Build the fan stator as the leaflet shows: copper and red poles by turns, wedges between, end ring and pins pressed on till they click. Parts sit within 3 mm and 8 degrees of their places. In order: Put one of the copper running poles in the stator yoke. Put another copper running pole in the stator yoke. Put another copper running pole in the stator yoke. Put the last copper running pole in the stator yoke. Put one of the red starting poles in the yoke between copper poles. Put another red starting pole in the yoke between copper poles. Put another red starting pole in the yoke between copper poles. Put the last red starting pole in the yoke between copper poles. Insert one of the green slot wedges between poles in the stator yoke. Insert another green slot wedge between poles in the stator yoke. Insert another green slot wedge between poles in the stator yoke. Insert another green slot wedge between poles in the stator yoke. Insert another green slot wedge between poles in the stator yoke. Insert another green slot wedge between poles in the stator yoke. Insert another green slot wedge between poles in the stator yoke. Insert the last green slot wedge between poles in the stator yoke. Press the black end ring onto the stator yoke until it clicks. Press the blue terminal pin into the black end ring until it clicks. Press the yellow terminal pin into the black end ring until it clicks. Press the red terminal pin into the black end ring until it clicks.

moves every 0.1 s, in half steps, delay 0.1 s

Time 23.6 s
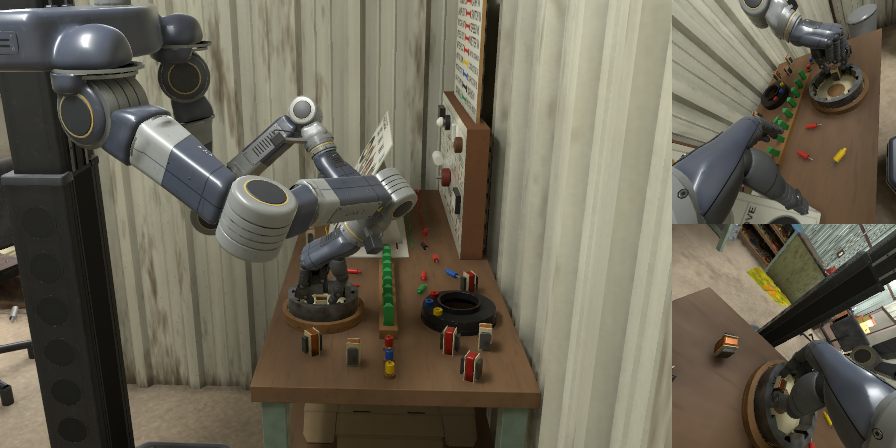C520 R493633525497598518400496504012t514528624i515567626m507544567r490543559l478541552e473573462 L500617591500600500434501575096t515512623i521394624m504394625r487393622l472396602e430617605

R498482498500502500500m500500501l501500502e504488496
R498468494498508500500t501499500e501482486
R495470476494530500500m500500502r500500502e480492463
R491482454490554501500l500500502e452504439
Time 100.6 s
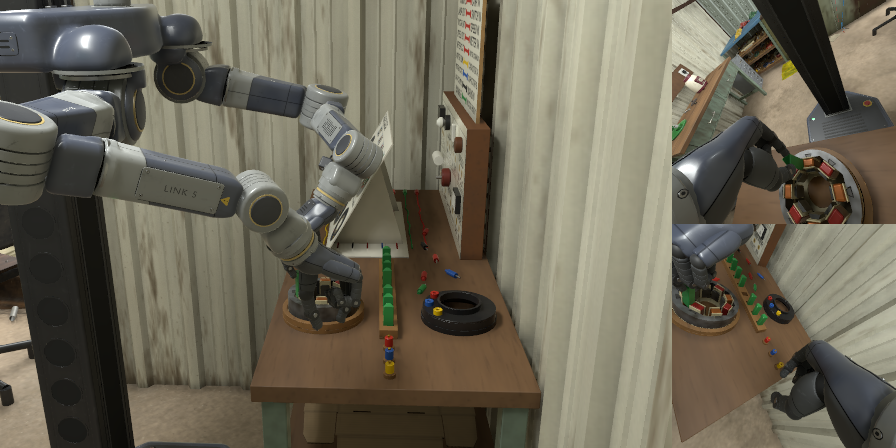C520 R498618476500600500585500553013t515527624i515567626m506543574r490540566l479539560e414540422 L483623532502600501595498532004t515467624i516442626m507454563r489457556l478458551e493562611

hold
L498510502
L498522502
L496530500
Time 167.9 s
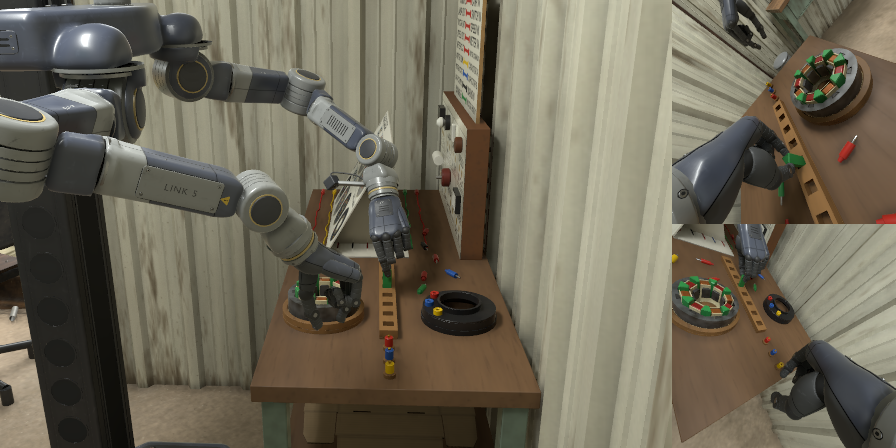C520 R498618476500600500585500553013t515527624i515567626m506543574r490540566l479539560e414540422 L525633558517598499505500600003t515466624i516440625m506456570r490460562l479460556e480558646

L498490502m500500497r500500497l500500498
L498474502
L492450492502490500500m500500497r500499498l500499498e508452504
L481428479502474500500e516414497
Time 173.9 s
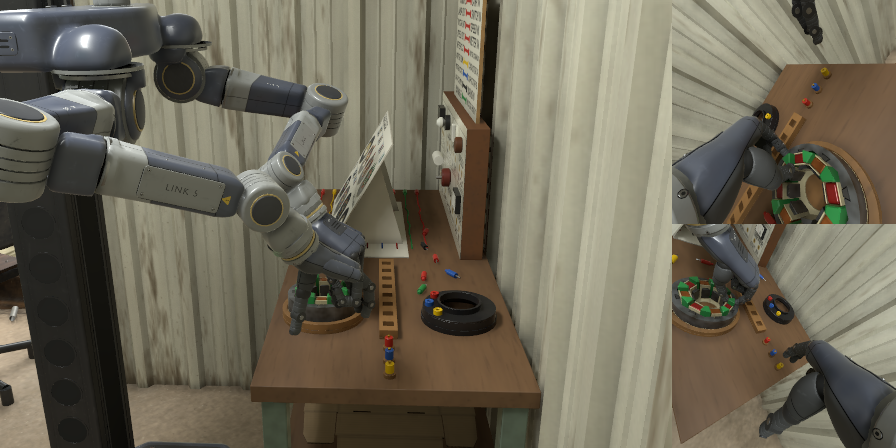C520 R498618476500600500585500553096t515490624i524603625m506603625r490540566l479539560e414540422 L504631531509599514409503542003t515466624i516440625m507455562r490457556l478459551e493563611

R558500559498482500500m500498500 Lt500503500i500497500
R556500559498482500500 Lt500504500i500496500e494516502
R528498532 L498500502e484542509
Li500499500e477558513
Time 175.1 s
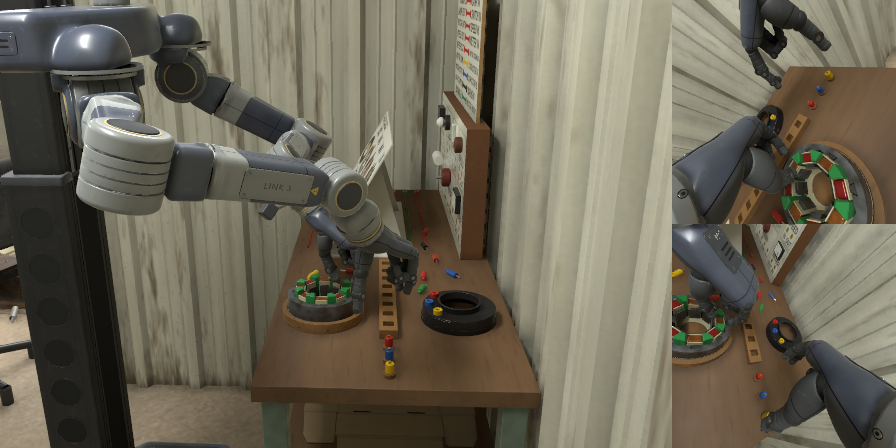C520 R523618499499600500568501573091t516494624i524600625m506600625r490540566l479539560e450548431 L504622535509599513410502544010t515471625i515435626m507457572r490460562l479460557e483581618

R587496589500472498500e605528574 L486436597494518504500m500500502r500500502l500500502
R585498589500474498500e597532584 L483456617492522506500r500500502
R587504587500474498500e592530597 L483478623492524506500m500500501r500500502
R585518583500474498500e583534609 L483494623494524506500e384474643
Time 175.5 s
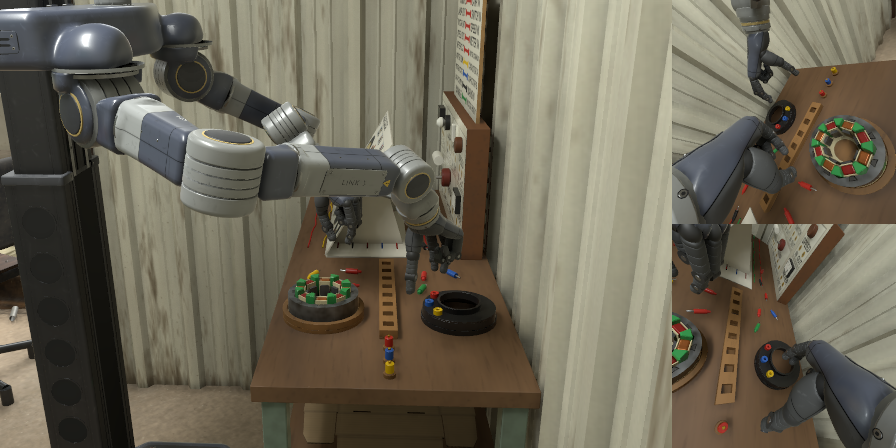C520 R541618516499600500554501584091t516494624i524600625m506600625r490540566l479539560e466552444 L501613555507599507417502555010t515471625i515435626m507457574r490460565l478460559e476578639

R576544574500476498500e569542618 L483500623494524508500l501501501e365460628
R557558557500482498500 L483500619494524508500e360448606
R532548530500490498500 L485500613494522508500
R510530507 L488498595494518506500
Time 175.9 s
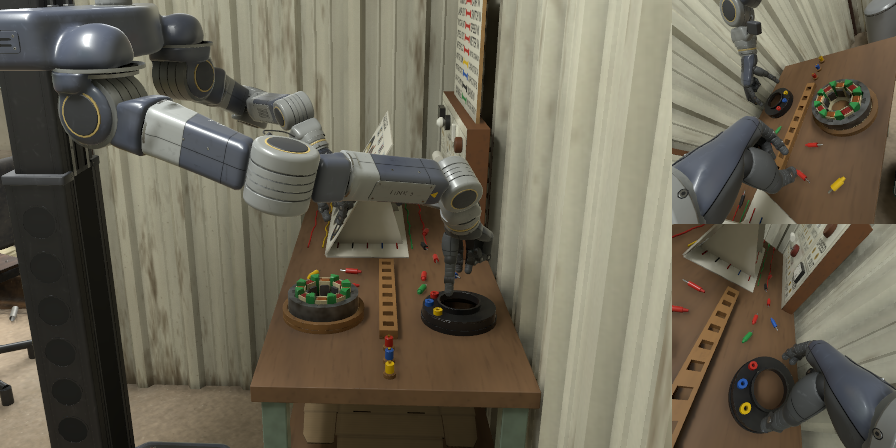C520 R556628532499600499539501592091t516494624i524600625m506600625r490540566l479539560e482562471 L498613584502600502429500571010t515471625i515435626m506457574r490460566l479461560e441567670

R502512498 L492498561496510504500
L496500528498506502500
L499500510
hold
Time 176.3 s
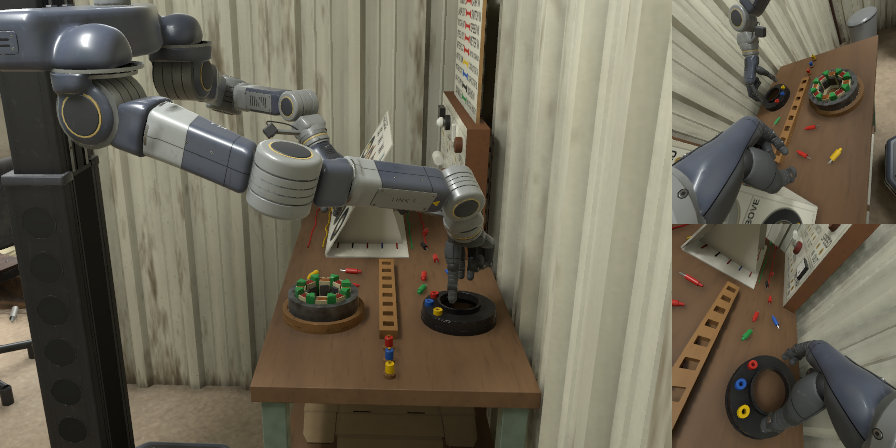C520 R557630532500600500539500592091t516494624i524600625m506600625r490540566l479539560e482563472 L497613593501600499433501574010t515471625i515435626m506457574r490460566l479461560e431563674

hold
hold
hold
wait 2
R498498496 L498500496502500500500
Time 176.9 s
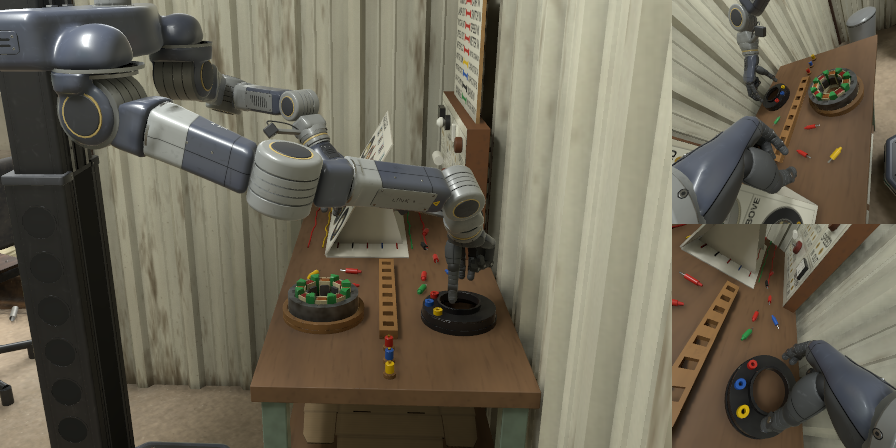C520 R557630532500600499539500592091t516494624i524600625m506600625r490540566l479539560e482563471 L497613593500600499433501574010t515471625i515435626m506457574r490460566l479461560e431563674

hold
hold
hold
R498506496502500500500
R498516496
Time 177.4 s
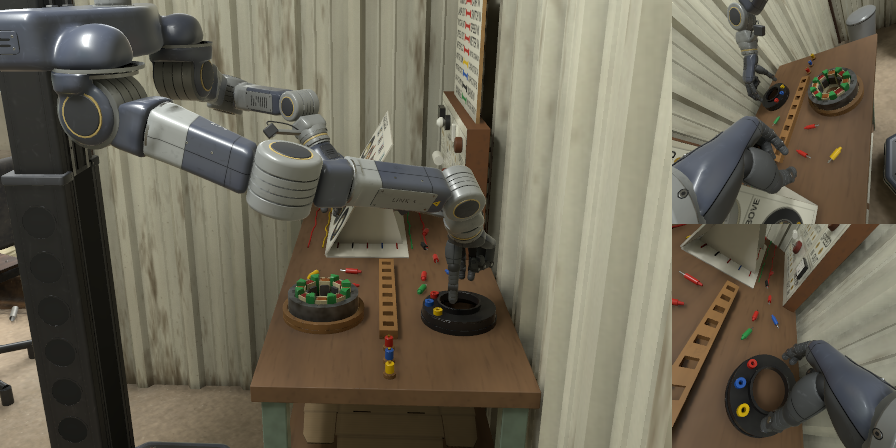C520 R557630531500600499539500592091t516494624i524600625m506600625r490540566l479539560e482563471 L497613592500600500433500574010t515471625i515435626m506457574r490460566l479461560e432563674

R496522496
R496524498
R498522498
R498516500
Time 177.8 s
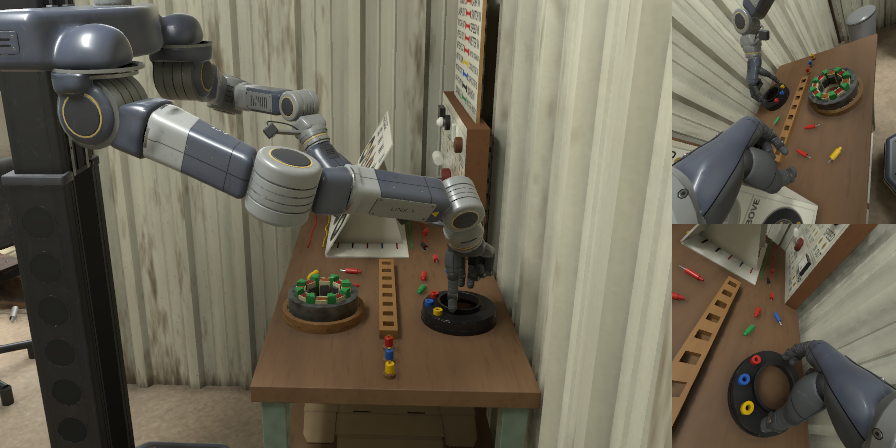C520 R556635531500600500539500592091t516494624i524600625m506600625r490540566l479539560e482566472 L497613592500600500433500574010t515471625i515435626m506457574r490460566l479461560e432563674

R498508500
hold
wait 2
Rt499506500i500495500m500494500
hold
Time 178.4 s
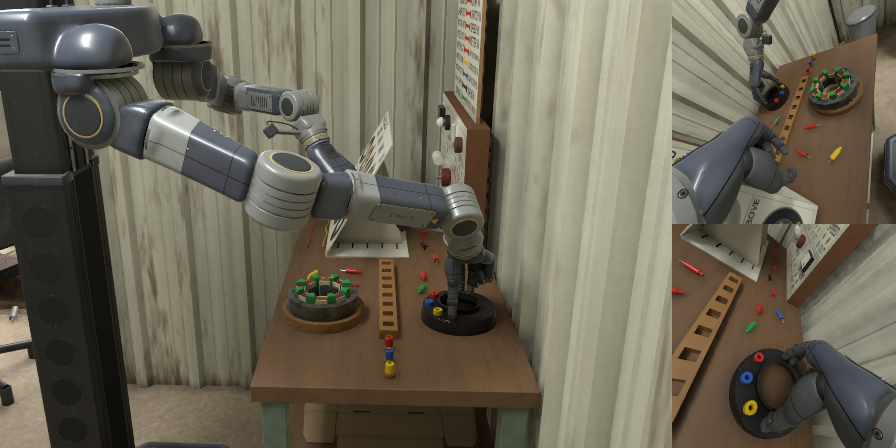C520 R557637531500600500539500592091t515494624i524600625m506599625r490540566l479539560e482567473 L497613592500600500433500574010t515471625i515435626m506457574r490460566l479461560e431563674

Ri500495500m500494500
Rt500505500i500495500m500494500
Rt500505500i500495500m500495500
Rt500505500i500495500m500500501
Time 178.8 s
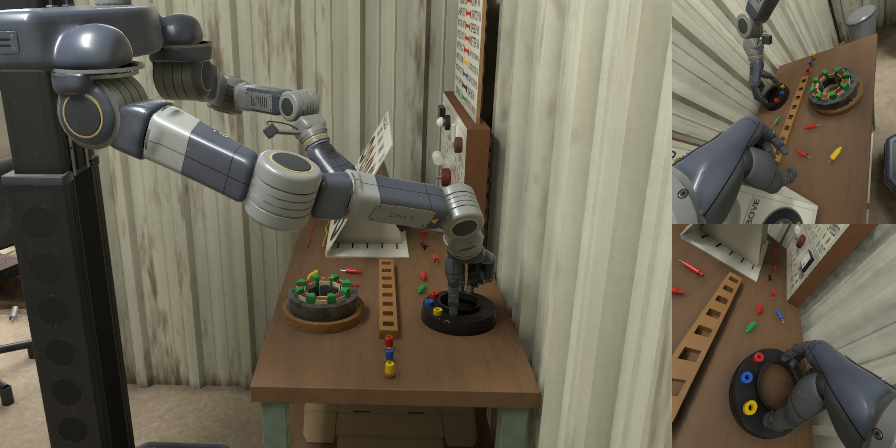C520 R557637531500600500539500592078t515500624i524594625m506593625r490540566l479539560e482567473 L497613592500600500433500574010t515471625i515435626m506457574r490460566l479461560e431563674

Rt500502500i500499500m500499500
Rt500507501i500497501m500496500r500500499l500500499
Rt501513501i499494501m500493500r500500497l500500497
Rt501516500i499492500m500492499
Rr500500497l501500497
Rr500500497l501501498
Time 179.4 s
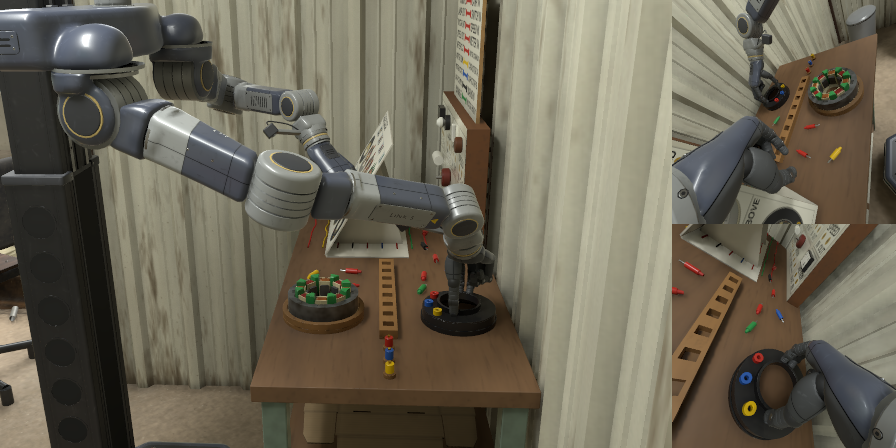C520 R557637531500600500539500592073t515502625i524591626m506591625r490540564l479539557e482567473 L497613592500600500433500574010t515471625i515435626m506457574r490460566l479461560e431563674

Rl501501498
Rm500493500r500500497l500500498
hold
Rr500501497l500500498
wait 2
R496488498r500501498l500501498
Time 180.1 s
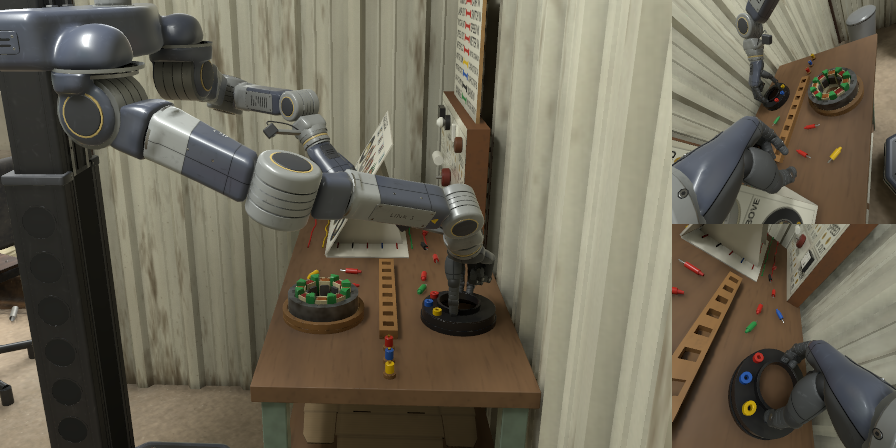C520 R557637531500600500539500592073t515503624i524591625m506591625r490541558l479540553e482567473 L497613592500600500433500574010t515471625i515435626m506457574r490460566l479461560e431563674

R496472498
R480448501e498470468
R452424503t500515500r500502499l500501499e486456439
R420422503e473454421
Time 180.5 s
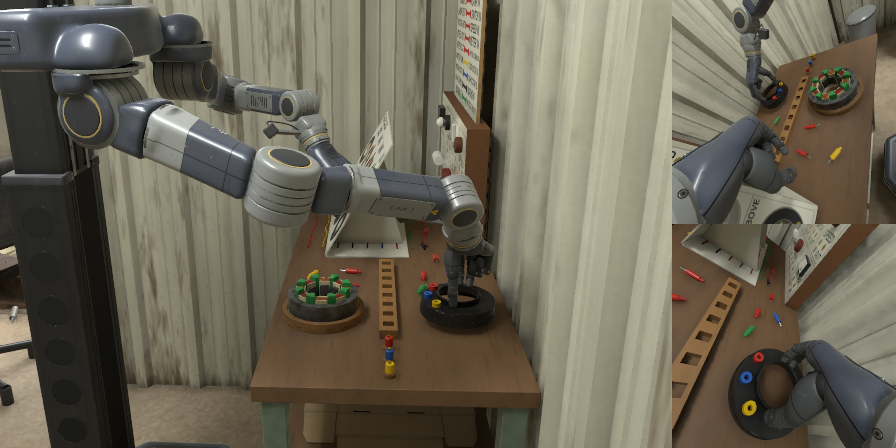C520 R555631531500600500539500592073t515503624i524591625m506591625r490541556l478541551e481564470 L497613592500600500433500574010t515471625i515435626m506457574r490460566l479461560e431563674

R392440506e463454418 L496498498500500500500
R374466509e457460424
R368486510e458470438
R370496512500500502500e463472452
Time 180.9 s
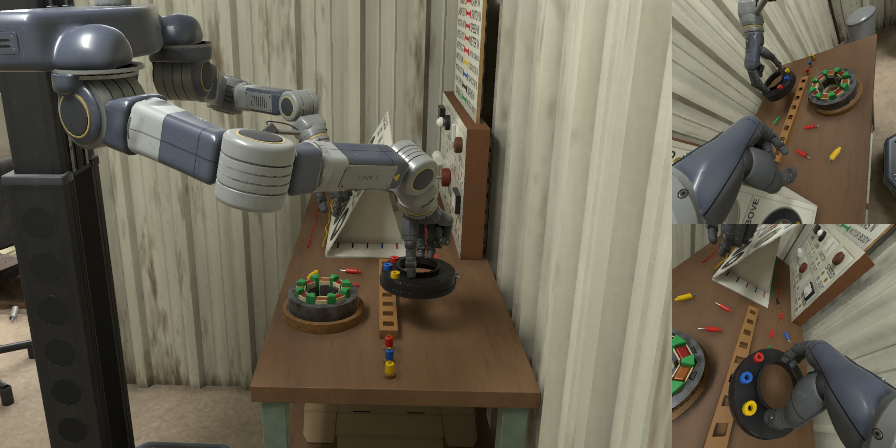C520 R530619533501600500539500592073t515503624i524591625m506591625r490543556l478542551e471552448 L496613592500600500433500574010t515471625i515435626m506457574r490460566l479461560e431563674

R370500512e468470462
R374500511e470474468
R384498509e474474473
R412500507
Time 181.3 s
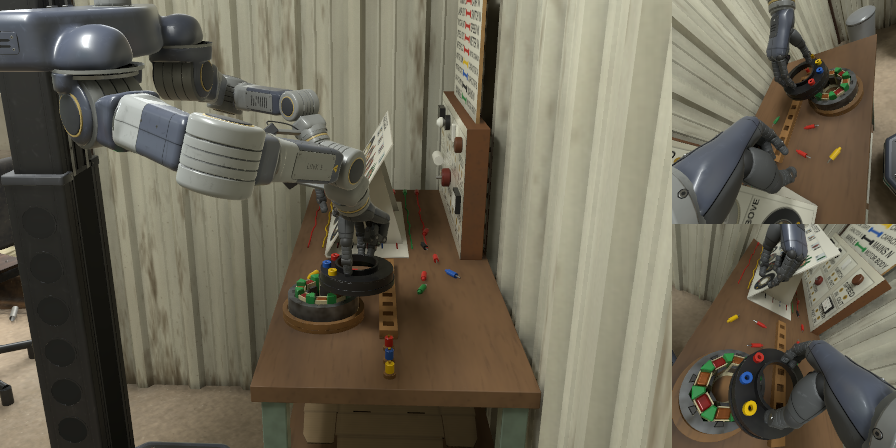C520 R506619535501600500539500592073t515503624i524591625m506591625r490543556l478542551e466547442 L497613592500600500433500574010t515471625i515435626m506457574r490460566l479461560e432563674

R448508505
R478510503
R494504500
hold
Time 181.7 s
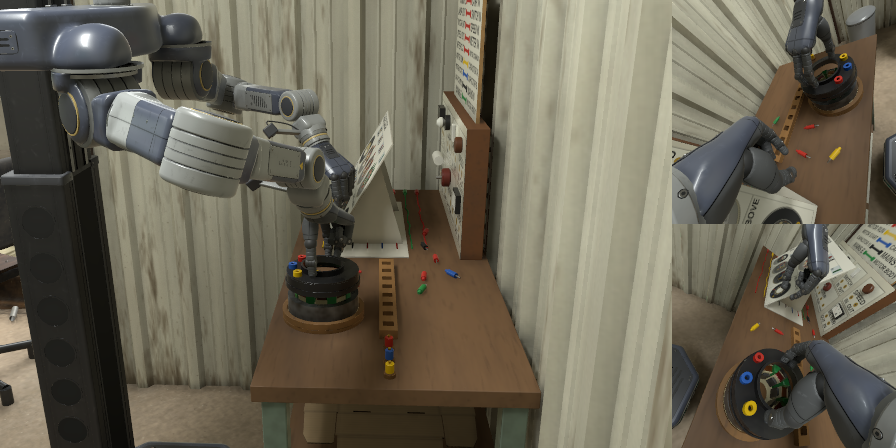C520 R494620536500600500539500592073t515503624i524591625m506591625r490543556l478542551e463546440 L496613592500600500433500574010t515471625i515435626m506457574r490460566l479461560e432563674

hold
hold
hold
R498498500
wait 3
R498508498500500498500
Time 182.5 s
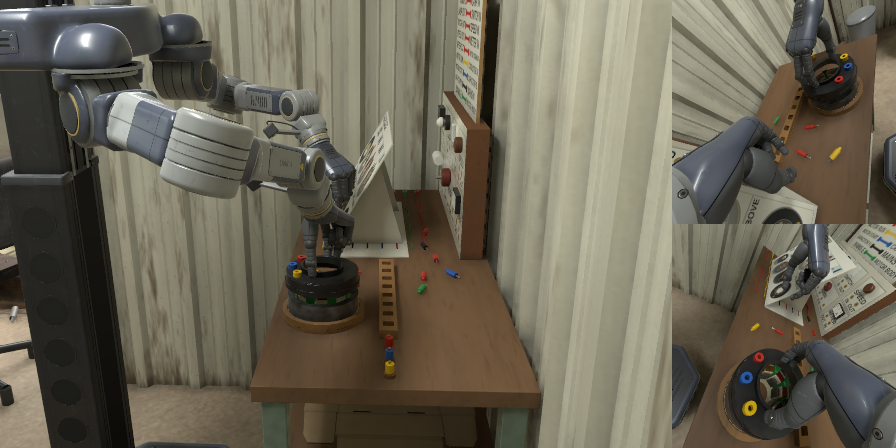C520 R494620536500600500539500592073t515503624i524591625m506591625r490543556l478542551e463546440 L497613592500600500433500574010t515471625i515435626m506457574r490460566l479461560e432563674

R498518498500498496500
R498520500
R498516500
R498512500
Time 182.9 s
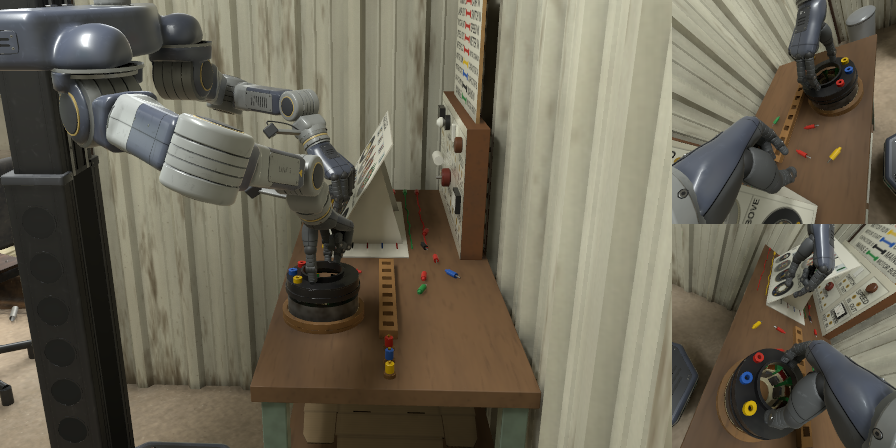C520 R494623536501600500538499592073t515503624i524591625m506591625r490543556l478542551e463548440 L497613592500600500433500574010t515471625i515435626m506457574r490460566l479461560e432563674

R500508498
R498506498
R498504500
R498502500t499515500i500493501
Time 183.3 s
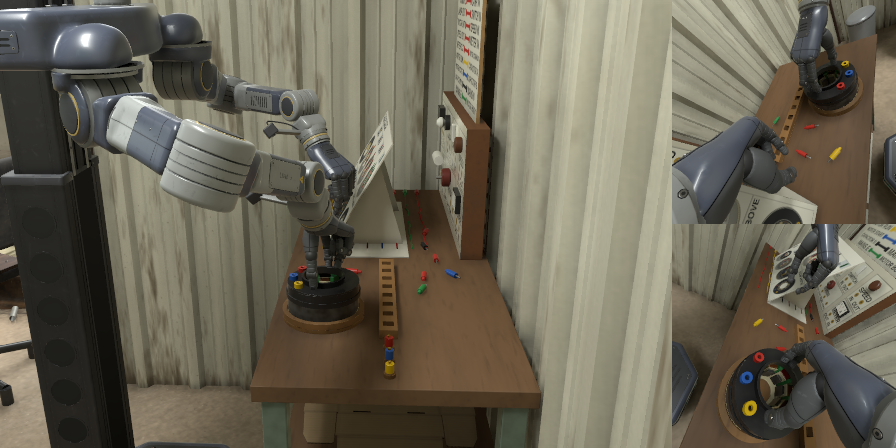C520 R494626536501600500538499592073t515503624i524591625m506591625r490543556l478542551e463550440 L497613592500600500433500574010t515471625i515435626m506457574r490460566l479461560e432563674

hold
hold
hold
R498500500
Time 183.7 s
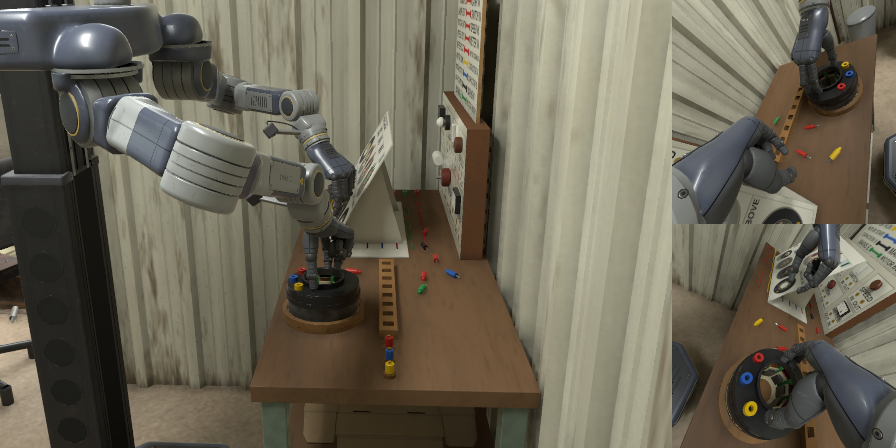C520 R494626536501600500538499592073t514503624i524591626m506591625r490543556l478542551e463550440 L497613592500600500433500574010t515471625i515435626m506457574r490460566l479461560e432563674

R498504500
R498506500
R498508498
R498510498t501515500
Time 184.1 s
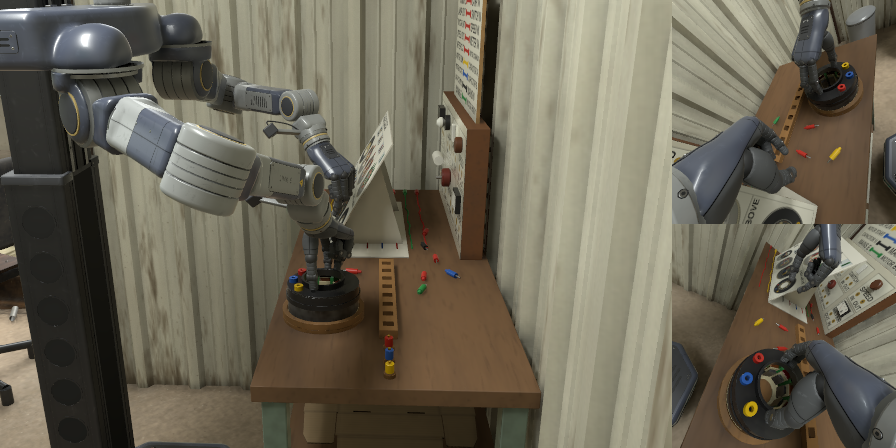C520 R494627536502600500538499592073t514503624i524591626m506591625r490543556l478542551e463551440 L496613592500600500433500574010t515471625i515435626m506457574r490460566l479461560e432563674

R500510498e504500504
hold
hold
R498506498
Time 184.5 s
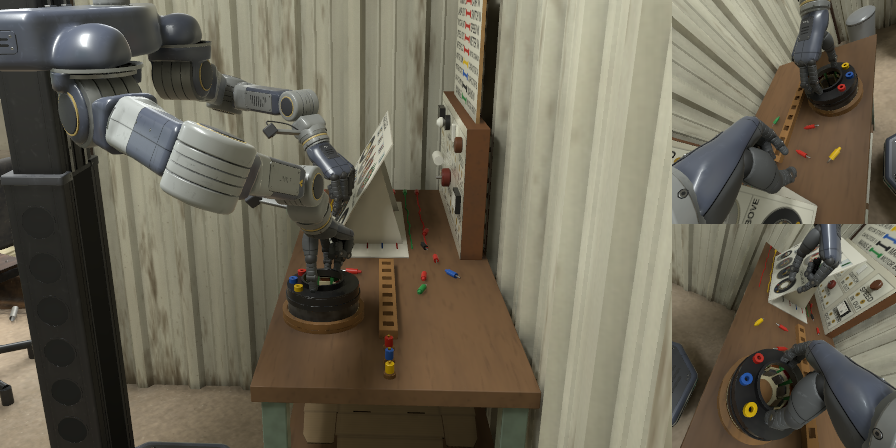C520 R494627536502600500538499592073t514502624i524590626m506590625r490543556l478542551e464550441 L496613592500600500433500574010t515471625i515435626m506457574r490460566l479461560e432563673

R498502498t502516500i499494500
R498496498
R498494498
R498494498
hold
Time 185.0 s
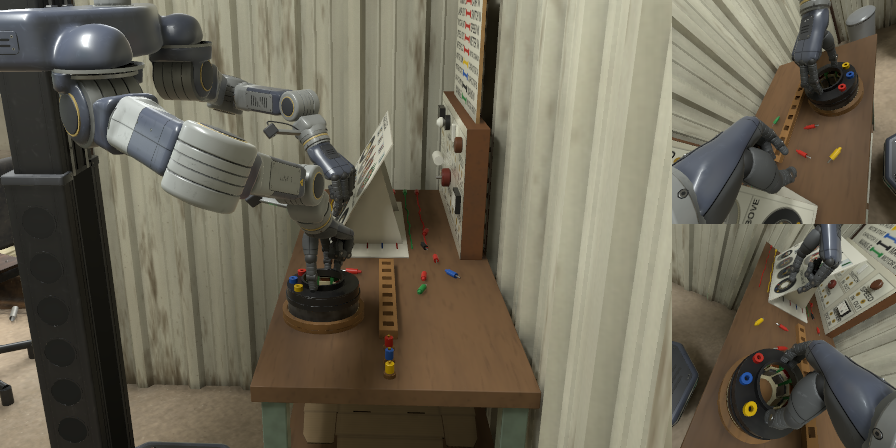C520 R494627536501600500538499593073t514503624i524591625m506591625r490543556l478542551e463550440 L497613592500600500433500574010t515471625i515435626m506457574r490460566l479461560e432563674

R498494500
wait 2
Rt501507501i499496501m500496500
Rt499500500i500501500m500500501
Rt500499500i500502500m500502500
Rt500498500i500503500m500503500
Rt500497500i500504500m500504499
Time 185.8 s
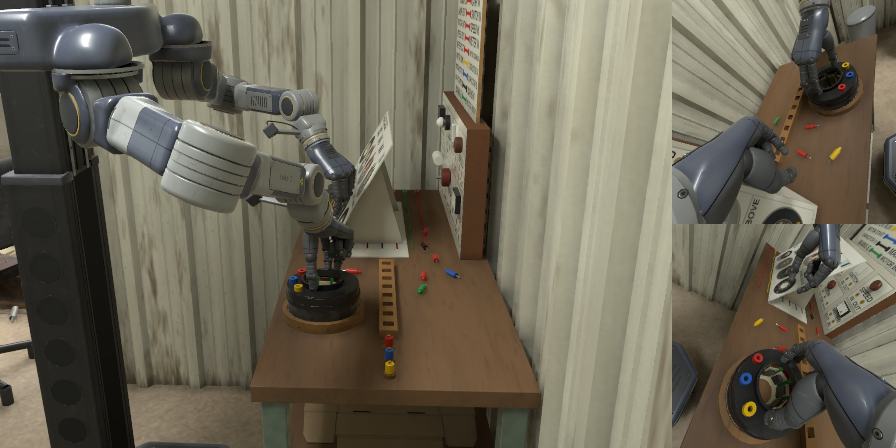C520 R494626536502600500538499592077t514501624i524593626m506593626r490543556l478542551e463550440 L496613592500600500433500574010t515471625i515435626m506457574r490460566l479461560e432563674

Rt500493500i500507500m500507500r500499502l500499501
Rt501494500i500504500m500505500r500497503l501498505
Rm500503500r500498506l500499504
Rr500499504l501498504
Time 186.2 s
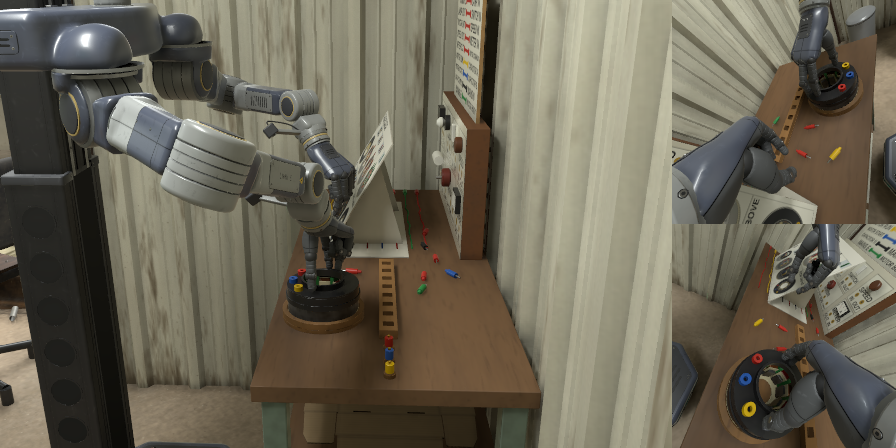C520 R494626536501600500538499592090t515494624i524599626m506599626r490541558l478540553e463550440 L497613592500600500433500574010t515471625i515435626m506457574r490460566l479461560e432563674

Rl500499504
Rr500501504l501499504
hold
R498496500t500501500r500500502
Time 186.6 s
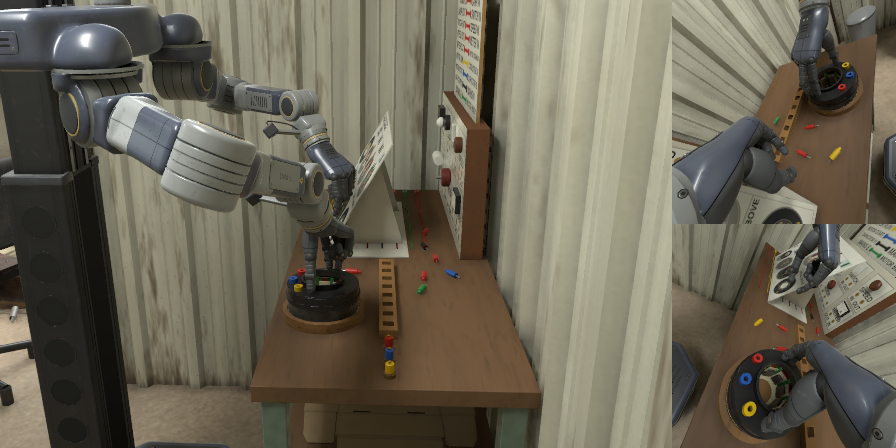C520 R494626536501600500538499592090t515494624i524599626m506599626r490541562l478539558e463550440 L497613592500600500433500574010t515471625i515435626m506457574r490460566l479461560e432563674

R498490500r500499502l500500501
R498484498
R498478498
R498480500
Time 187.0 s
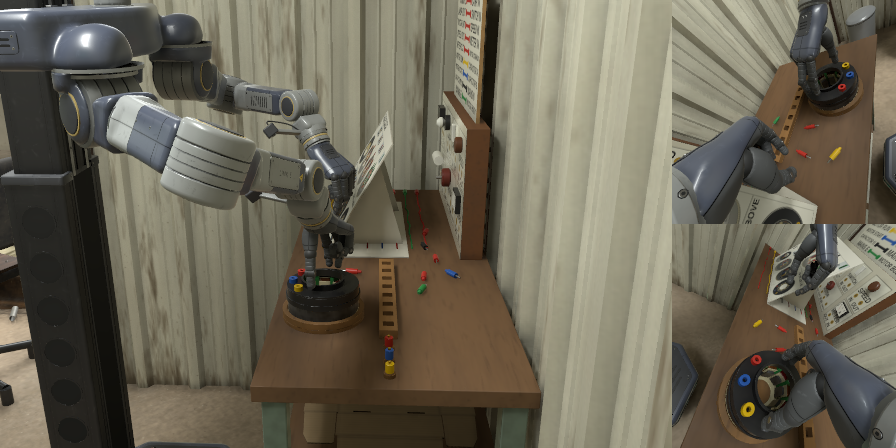C520 R494624536501600500538499592089t515495624i524599626m506599626r491540566l479539560e463548440 L497613592500600500433500574010t515471625i515435626m506457574r490460566l479461560e432563674

R498490500
hold
hold
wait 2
R500500500
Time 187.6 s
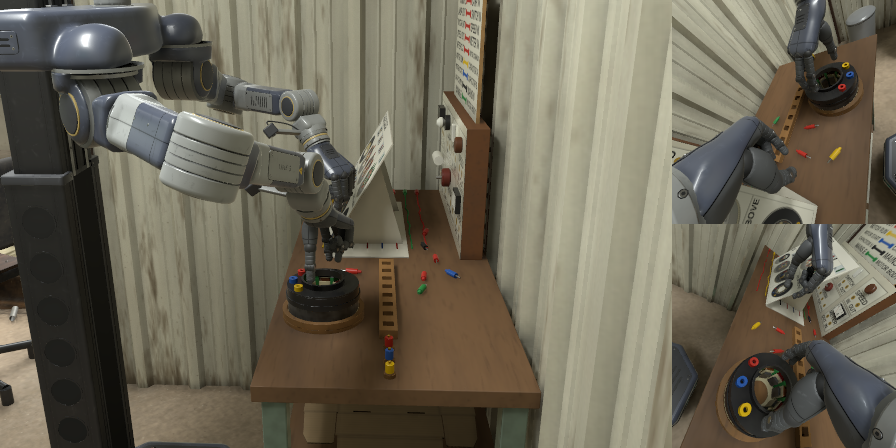C520 R494622536501600500538499592089t515495624i524599626m506599626r491540566l479539560e463547440 L497613592500600500433500574010t515471625i515435626m506457574r490460566l479461560e432563674

hold
hold
hold
R503498490500504500500t500509500i500493500m500492500
R513498477500508500500t500513500i500489500m500489500
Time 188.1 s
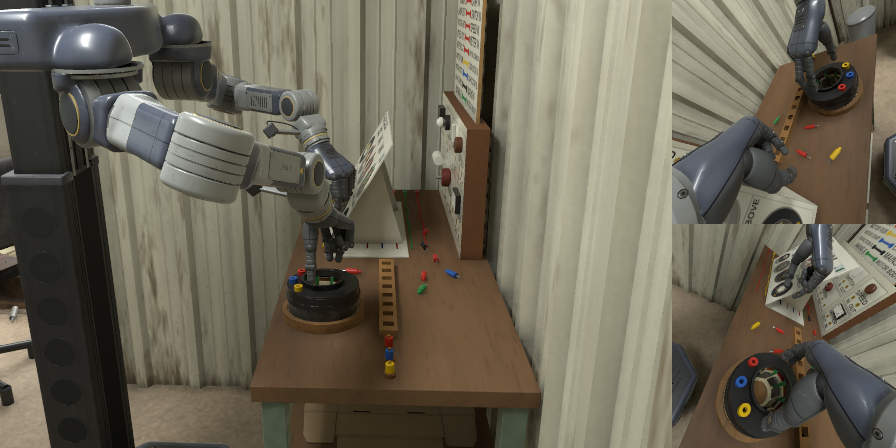C520 R494622536501600500538499592089t515495624i524599626m506599626r491540566l479539560e463547440 L497613592500600500433500574010t515471625i515435626m506457574r490460566l479461560e432563674

R529498448500514500500t500512500i500490500m500489500e473486478
R545500421500522500500t500512500i500490500m500488500e458482468 Le504494502
R556500405500528500500t500512500i500490500m500488500e450488465
R562500400500530500500t500511500i500489500m500488500e452498471
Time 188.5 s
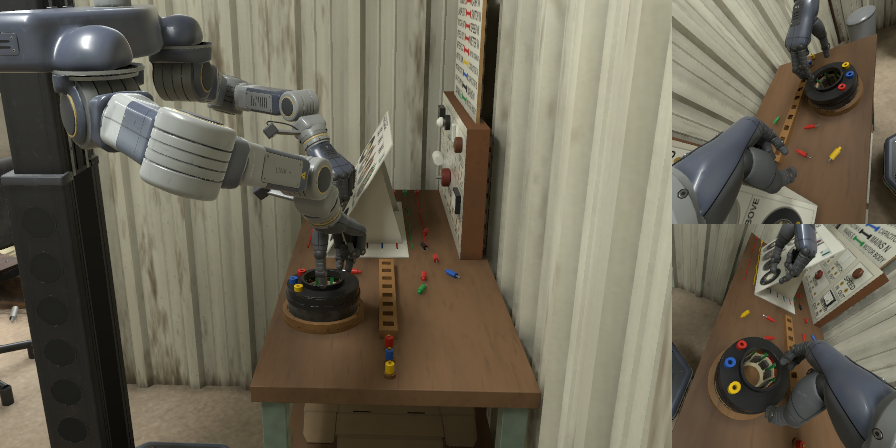C520 R502622523501600500550500586058t515511624i524585626m506584626r491540566l479539560e454544433 L497613592500600500433500574010t515471625i515435626m506457574r490460566l479461560e432562674

R564504398500530502500t500510500i500489500m500487500e459504476
R562514400500530502500t500509500i500487500m500488500e469508484
R555538411500526500500t500509500i500493500m500494500
R544556425500522500500t500503500i500494500m500496500
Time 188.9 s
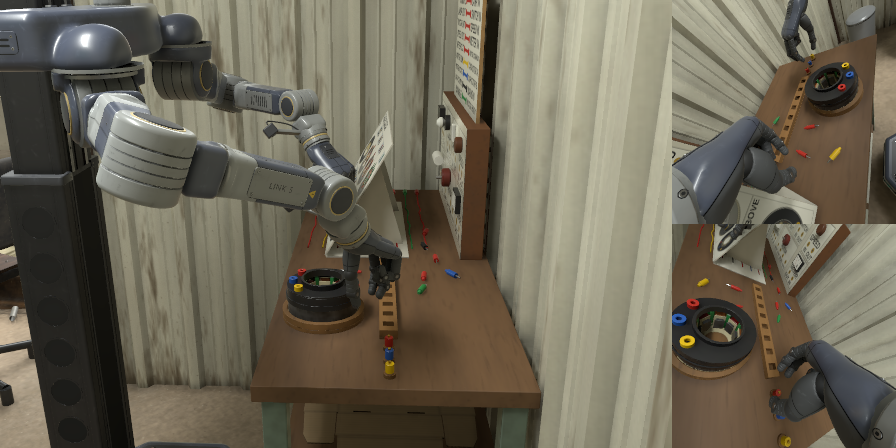C520 R516624501500600500568500573031t515523625i524570626m506568626r491540566l479539560e447548429 L496613592500600500433500574010t515471625i515435626m506457574r490460566l479461560e432562674

R525550452500514500500t500503500
R511532479t500503499i499495499m500496499
R502514496498502498500t500502500i500499500m500499500
R498504502
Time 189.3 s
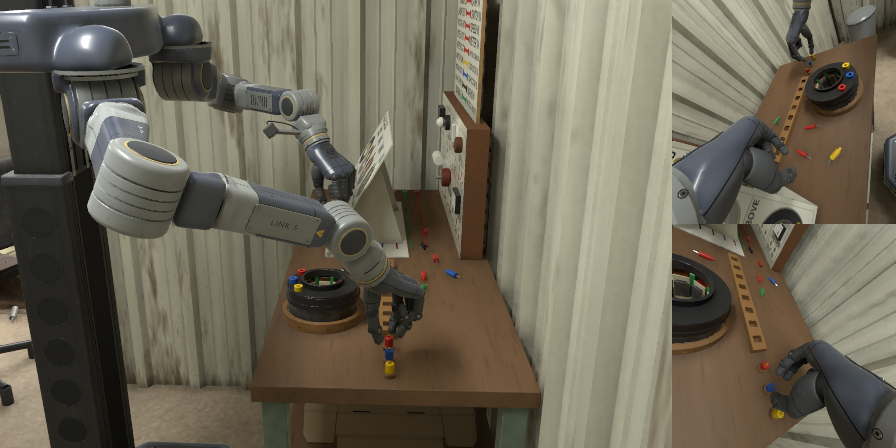C520 R521633492500600501574500567023t515527624i524566626m506566626r491540566l479539560e446553430 L497613592500600500433500574010t515471625i515435626m506457574r490460566l479461560e432562674

Ri500501500m500501500
L498500500
hold
hold
hold
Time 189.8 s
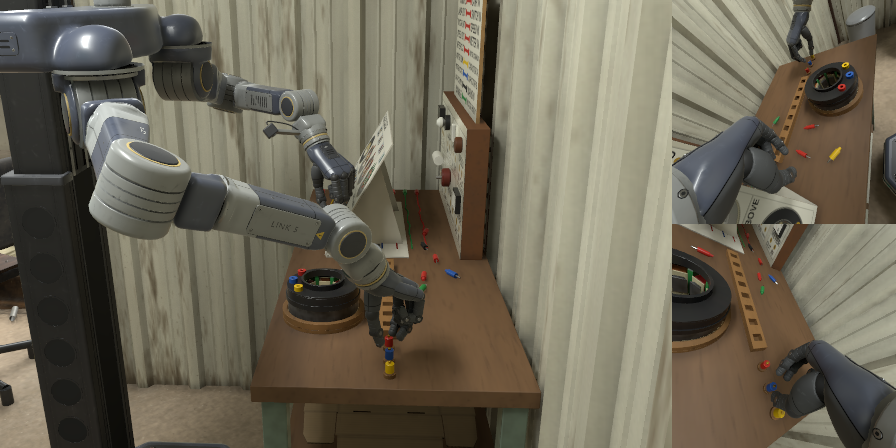C520 R521634492500600500575500567023t515528625i524565625m506566625r491540566l479539560e446553430 L496613592500600500433500574010t515471625i515435626m506457574r490460566l479461560e432562674

hold
R498498500
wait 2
R498506500
R498514500
R498522502e506512506
R498526500e506512506
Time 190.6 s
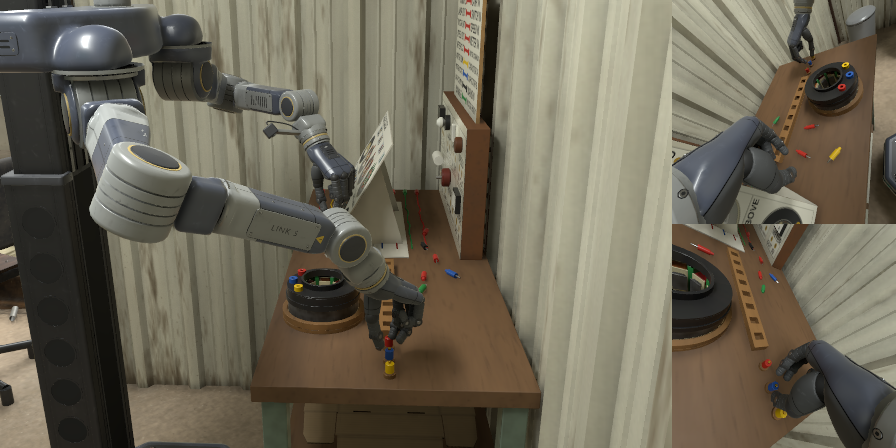C520 R521636492500600500575500567023t515528625i524565625m506566625r491540566l479539560e446554430 L496613592500600500433500574010t515471625i515435626m506457574r490460566l479461560e432562674

R498522500e504516506
R498516500e502512504
Re504506504
R498502500
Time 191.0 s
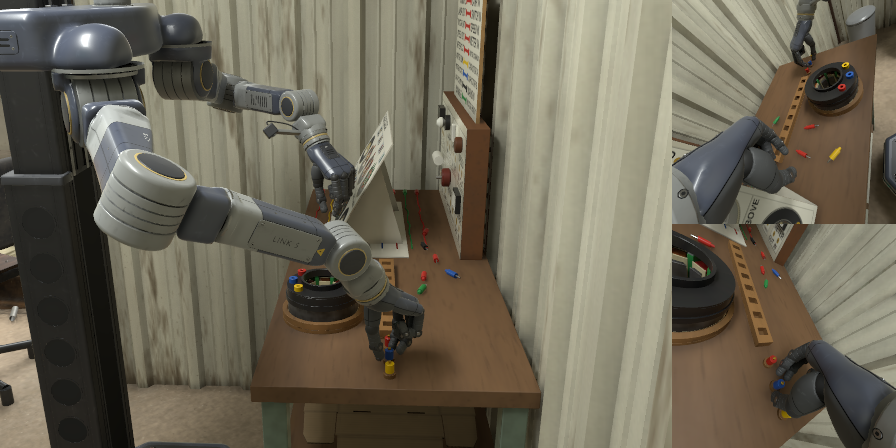C520 R521641492500600500575500567023t515528625i524565625m506566625r491540566l479539560e447557431 L496613592500600500433500574010t515471625i515435626m506457574r490460566l479461560e432562674

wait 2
Rt500505500i500496500m500496500
Rt500506500i500495500m500495500
Rt500506500i500495500m500495500
Rt500505500i500495500m500495500
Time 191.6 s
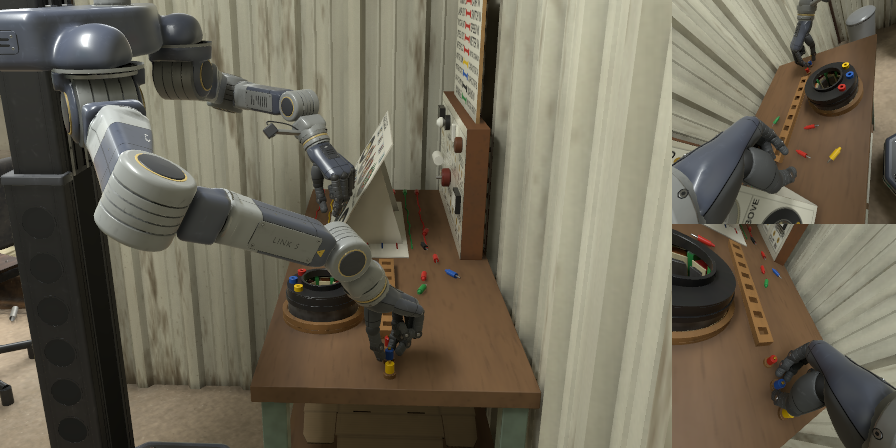C520 R521641492500600500575500567016t515531625i524562625m506563625r491540566l479539560e447557431 L496613592500600500433500574010t515471625i515435626m506457574r490460566l479461560e432562674

Rt500505500i500495500m500495500
Rt500505500i500495500m500495500
Rt500500499i500496500m500500499
Rt500508497i499497498m500497498r500500499l500500499
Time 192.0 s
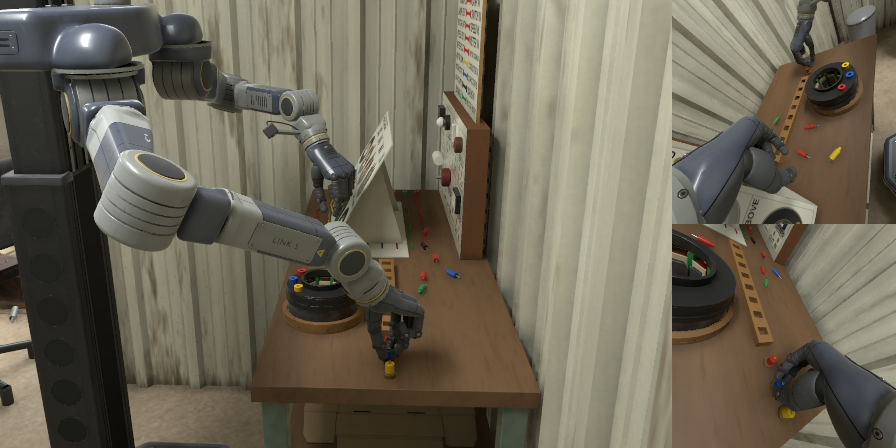C520 R521641492500600500575500567008t515535625i524558626m506558626r491540566l479539560e447557431 L496613592500600500433500574010t515471625i515435626m506457574r490460566l479461560e432562674

R498496500t501515495i498495498m500494497r500500497l500500497
R498482502t501517494i498494497m500492497l501500497
R494464504t501512496i499495498m500494497r500500497
R479440521i499494498m499493497r500500497l501501497e500454492
